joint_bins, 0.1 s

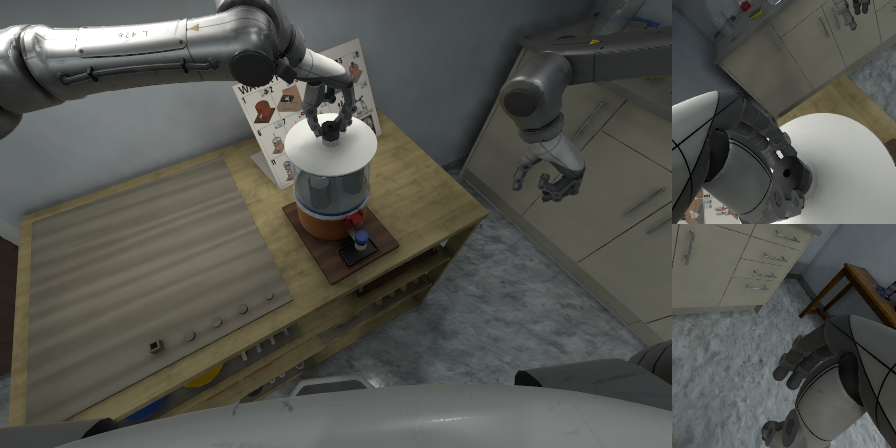R joints 91 78 -109 99 -94 95 -24, 490 -465 205, 0 0 -100, -51 -86 0, 42, tips 14 22 134, 26 79 135, 7 80 135, -11 44 71. L joints 83 44 -70 114 77 -58 26, 594 -42 316, -1 1 -100, -43 90 2, 30, tips 15 -28 134, 26 -74 136, 6 -73 135, -11 -44 63. Torso joints 782. Base. Head -6 55. Camera 128 -8 669, 56 -6 -83, -10 -100 0

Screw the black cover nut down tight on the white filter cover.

128 128 128 128 128 128 128 103 128 128 128 128 128 128 128 128 128 128 128 128 128 121 136 109 163 115 68 38 127 129 128 129 127 128 128 128 128 128 128 127 128 128 128 128 128 128
